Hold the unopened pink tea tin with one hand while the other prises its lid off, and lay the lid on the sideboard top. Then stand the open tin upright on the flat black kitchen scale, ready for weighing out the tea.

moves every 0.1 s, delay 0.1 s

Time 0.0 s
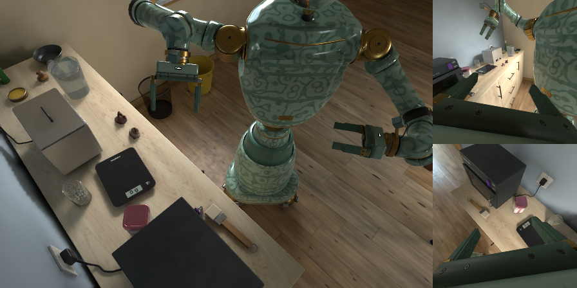C554 R473640382492576436404476484110e440617477 L590660375407514535538531587110e681680409

hold
R500503500 L500503500
R500510499e505498505 L500510500e503507499
R500518499e509499508 L500519499e505515497
R501525499501500500500e510505509 L500525499501500500500e505521497
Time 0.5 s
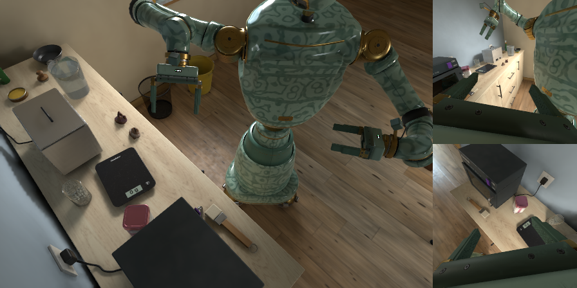C554 R472643382492576436404476484110e440617478 L589663375407514535538531587110e682681410

R501526499e509510507 L500526499e504522498
R500524500e508513506 L500524500e504522498
R500521501e507515506 L500521501e504522497
R500520502e508516506 L500519501e504522496
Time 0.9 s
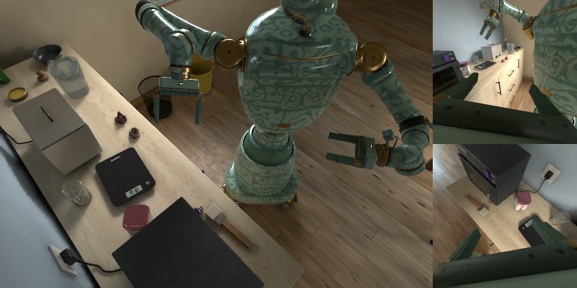C554 R473654382492577437404477484110e444620481 L589674374407514535537530588110e684690409

R500515502499500500500e509516507 L500515501e504521495
R500507502e507510506 L501507502499500500500e503513496
hold
hold
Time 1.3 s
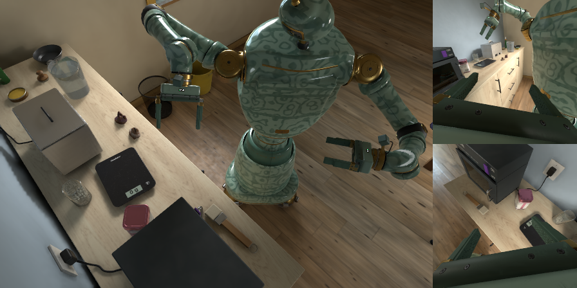C554 R473659382492576436404476484110e447626483 L590679375407514535537531588110e685698407

hold
hold
R498507489504499499500
R496516478507499498500 L500500501
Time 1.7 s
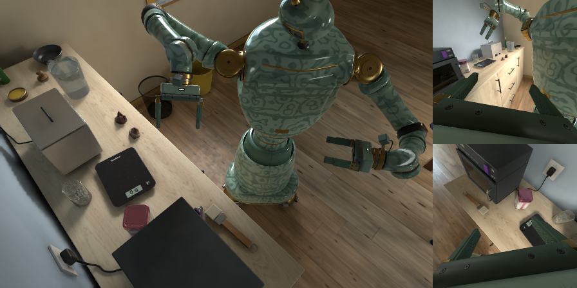C554 R473659382492577436404477484110e447626483 L590679375407514535537531587110e685698407

R496527469509499499500
R498534466507500501500
R502539467504502503500
R504542468500503504500
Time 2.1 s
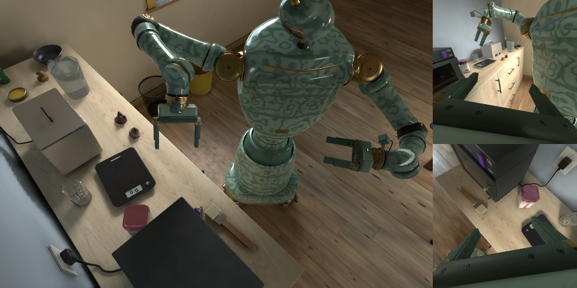C554 R471671369493583445404479481110e442627466 L590679375407514534537531587110e685698407

R504543469497505503500
R504544471495505502500
R505546473493504500500
R506546475492502498500
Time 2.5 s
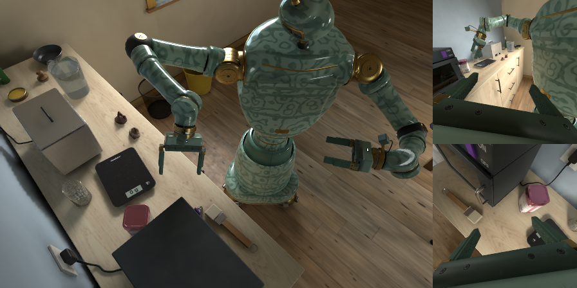C554 R472689357485581444404475489110e438633448 L590679375407514535537531587110e685698407

R502541479488501496500
R497533484485502495500
R492521490482503494500
R490511493481504494500
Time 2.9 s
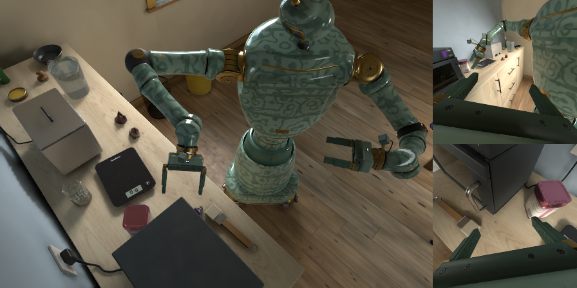C554 R471706349486572431402478497110e437641440 L590679375407514535537531587110e685698407

R489504495481504494500
R487502496482504494500e502564535
R482502496483502493500
R476504498484499493500
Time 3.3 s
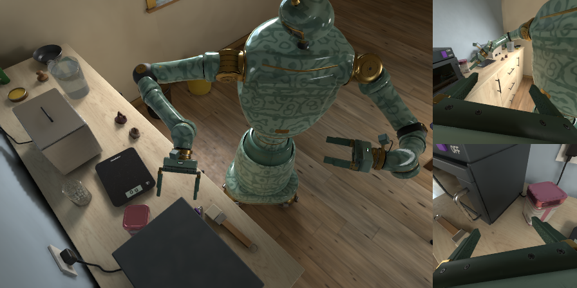C554 R466708347487553416401488507110e436665452 L590679375407514535537531587110e685698407

R469502500487495494500
R463500502490493495500
R459496501492492497500
R459494500494493498500
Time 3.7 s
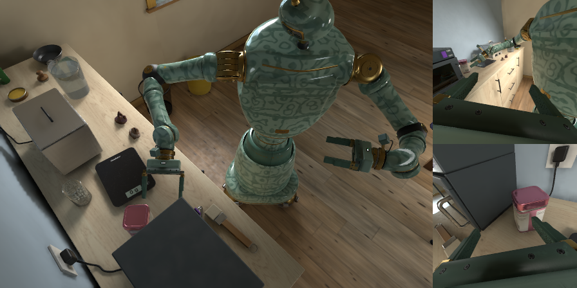C554 R452709347497539408400497502110e439678467 L590679375407514535537531587110e685698407

R464496498496495498500
R472500496498497497500
R484501496
hold
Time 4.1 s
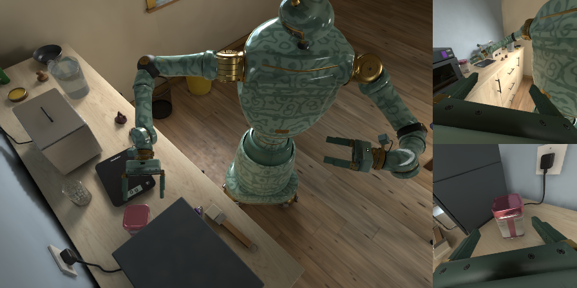C554 R438708347504535406400500495110e437666466 L590679375407514535537531587110e685698407

hold
hold
hold
hold
R497507491500501500500
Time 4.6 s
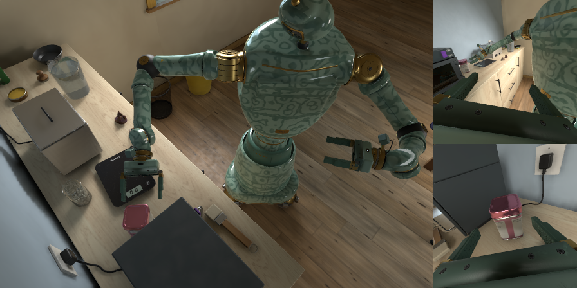C554 R438708346504535406400500495110e437665465 L590679375407514535537531587110e685698407

R494515481501502500500
R494517475
R495516477500502500500
R496515479
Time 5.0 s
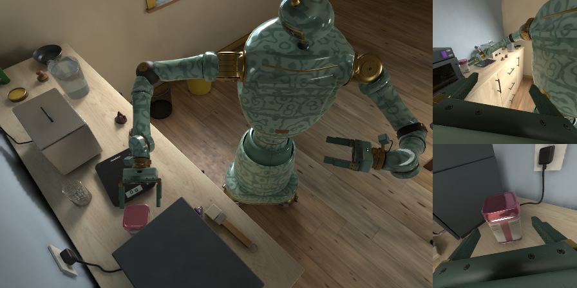C554 R436714340503535406400500497110e436669459 L590679375407514534537531588110e685698407

R497515479500501500500
R498514478
R499512481
R500509486500501500460
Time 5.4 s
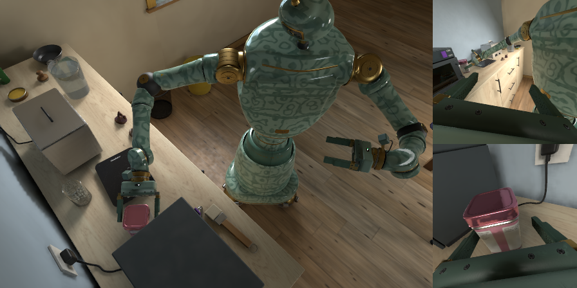C554 R436720330502535406400500498110e437675449 L590679375407514535537531587110e685698407

R500505492500501500460
R500502497500500501460
R500501500500500501490
R500501500501500500490
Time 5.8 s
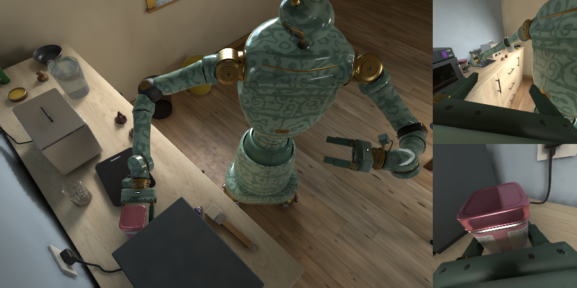C554 R436722325502535406400500498073e438677445 L590679375407514535537531587110e685698407

R500501500501500500490
hold
hold
hold
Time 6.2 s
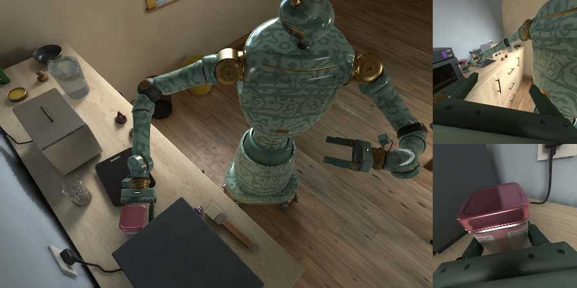C554 R436722325502535406400500498073e438677445 L590679375407514535537531587110e685698407

R503489503 L486496497501497498492
R507478506 L472492495503493495500
R514471511500499500500 L464490494504491494500
R523474517499497500500 L464491494504489493500
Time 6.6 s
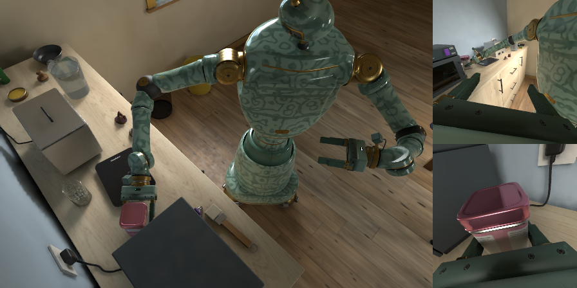C554 R438717327502536407400500498073e437674447 L582677373406518529533527590102e683698404

R532478520499495500500 L462492492504487492500
R539482522499494500500 L460493491505486491500
R544486523500493500500 L458494491505485491500
R547489524500492500500 L458494491505484490500
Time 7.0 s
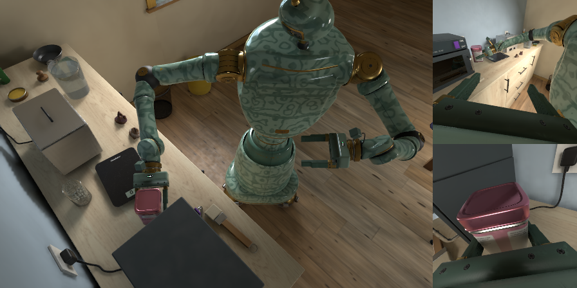C554 R450709336507535407400500492073e436670455 L566674370405527514520518596102e675695394

R549492522499492499500 L459495491506484490500
R550494519499492499500 L459496490506484490500e464482473
R551495516500491500500 L459498490506484490500
R552497514500491500500 L459498490505484490500
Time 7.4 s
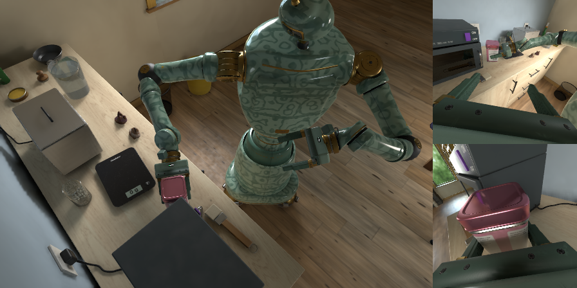C554 R470706344517535408402500482073e437672461 L548672366408540497500508600102e663688383

R552498512500492500500 L458500490505484490500
R551498509500492500500e501510488 L456502490506484490500
R548499507500493500500 L456504490506484490500
R543499505500494499500 L457506490505485491500
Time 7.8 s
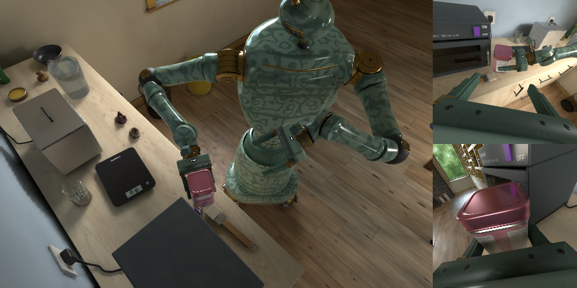C554 R492705348527535411404499471073e438675458 L530673362417553481479502598102e644678374

R536499504500495499500 L462508491504488493500
R529499502 L470510492502492495500
R521499501500498500500 L480509494501496497500
R511499501 L490505497500498499500
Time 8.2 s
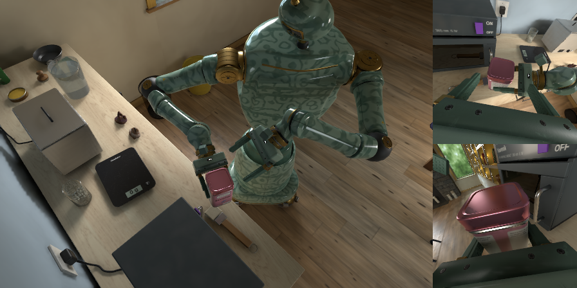C554 R506705349533535412406500465073e440682452 L516676358426561473465500594102e625671372

hold
hold
L501500500
L497503497
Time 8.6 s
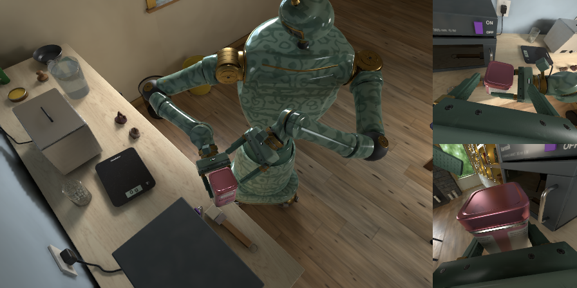C554 R508705349533535413407500464073e440684451 L514677358426562472464500593102e623670372

L490508492
L483512489
L481514487500499500500
L481514489
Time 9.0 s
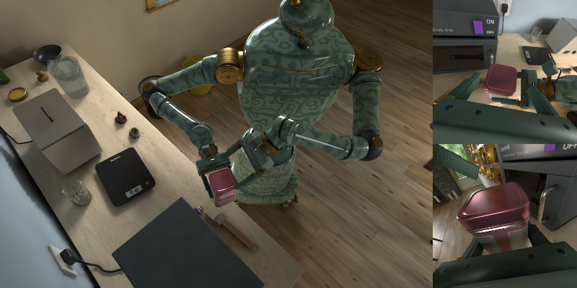C554 R507705349533535413407500465073e440684451 L509681354427562472465500594102e619672373

L483513492
L486511494
L490508496e493499502
L493506498500500501460e496496500
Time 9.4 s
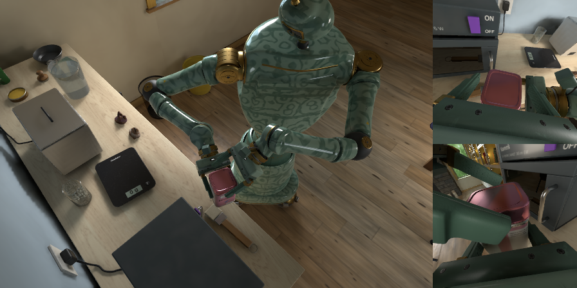C554 R507705349533535413407500464073e440684451 L503686350427562472464500593102e613674375

L497502499500500500460
L499500500500500500460
L500499501500500500490
L500500501500500500490
L500499501500500500490
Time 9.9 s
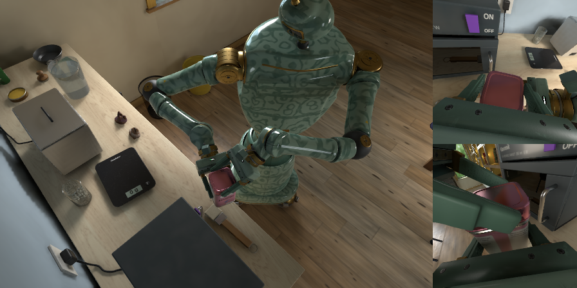C554 R507705349533535413406500465073e440684451 L501687350427562471464500593081e612672375

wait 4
L500496501
L500493501
L500489501
L500485501
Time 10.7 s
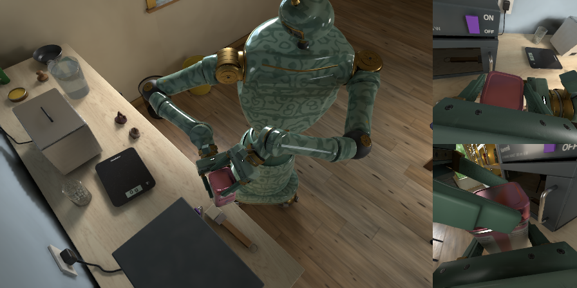C554 R507705349533535412407501465073e440684451 L501687350427562471464501593081e612672375

L501486500
L501484500
L501485501
L500487501
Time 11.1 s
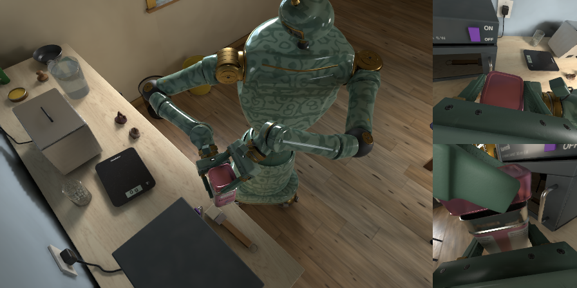C554 R507705349533535413407500464073e440684451 L501681350427562471464500593081e611668375

hold
L500497500
hold
hold
hold
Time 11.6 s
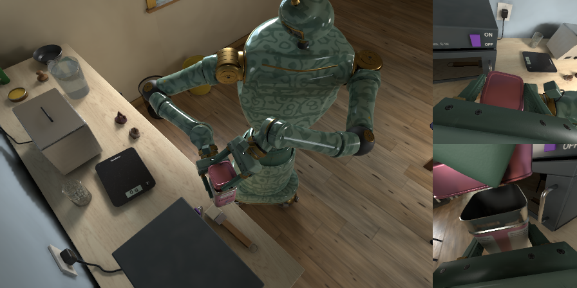C554 R507705349533535413407500464073e440684451 L501677350427562471464500593081e611666374

L511500493
L522500483
L530503471500499501500
L531506464500497500500
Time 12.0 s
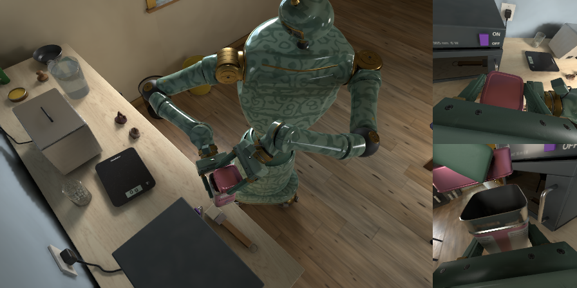C554 R507705349533535413407500464073e440684451 L507678345427562471464500593081e614666373

L530511459500495500500
L529513456500493500500
L528516455500492500500
L527518456500491500500
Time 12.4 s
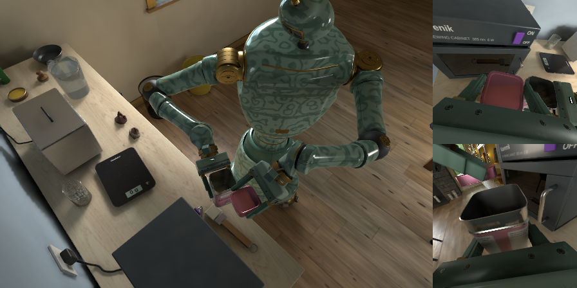C554 R507705349533535413407500464073e440684451 L519682327429562466457500590081e623669372

L526522457500490500500
L525524458500490500500
L524527459500490500500
L523530461499490500500
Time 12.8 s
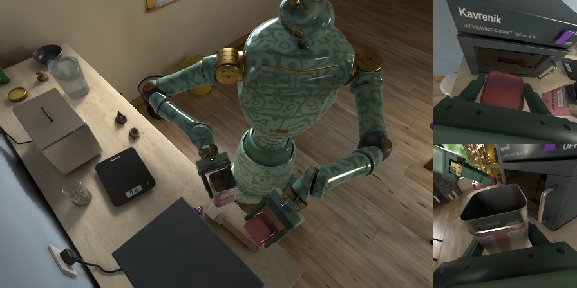C554 R507705349533535413407500464073e440684451 L530692309434562457445499584081e626672372

L520535464499491500500
L518538468500491500500
L514539474500492500500
L511539480499494500500
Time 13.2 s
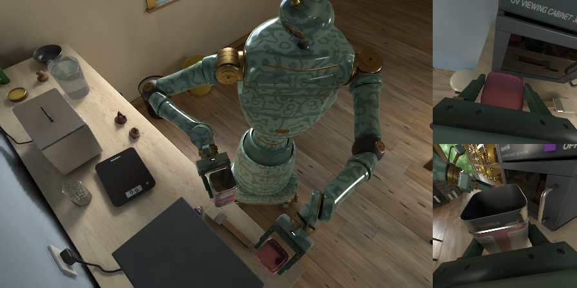C554 R507705349533535413407500464073e440684451 L538707295440562449435499576081e624677374

L507537487499497500500
L504533491
L502528496500499500500
L501523498
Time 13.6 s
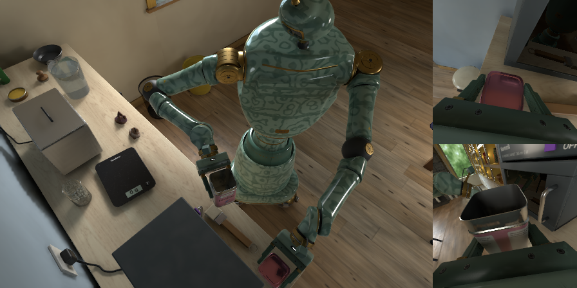C554 R508705349533535413407500464073e440684451 L541722289442562447432500574081e617682376

L501518500
L500513501
L500506501
hold
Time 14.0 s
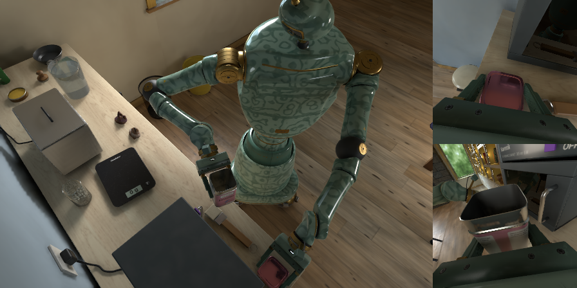C554 R508705349533535413407500464073e440684451 L541728289443561446432501573081e613683378

hold
R489499503500503500500 L500502501501500500512
R477499506500506500500e497491517 L500501500
R467500509500510500500e498492526
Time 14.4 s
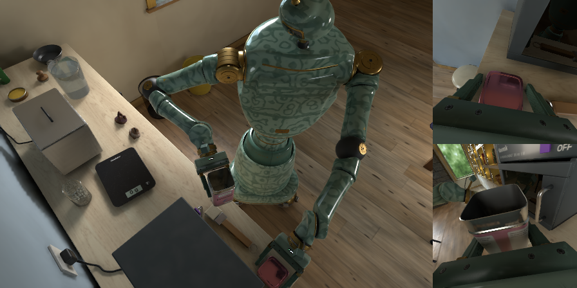C554 R504705350531535412406500467073e440683452 L541728289443561446432501573092e613684378

R460499510499514500500 L501498501
R455499512499517500500 L504486504
R452499513500518500500 L508472508e531504494
R451499514500519500500 L514462513
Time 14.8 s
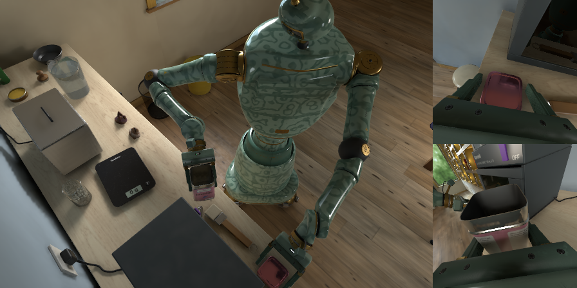C554 R487705354513535407401500487073e440682464 L542725290443562446432500573093e616684378

R450499514499520500500 L517459517
R450500514499521500500 L519459519
R450500514500521500500 L520462519
R450500515500521500500e515516517 L518470517
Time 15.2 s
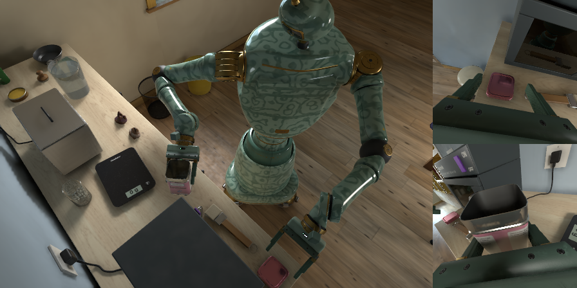C554 R467706360487535407401500514073e446687477 L549709296443561446431500573093e633683375

R450501515500520500500e515516515 L514477514
R450501516500520501500 L508486509
R450501516500519501500
R451502516499518500500
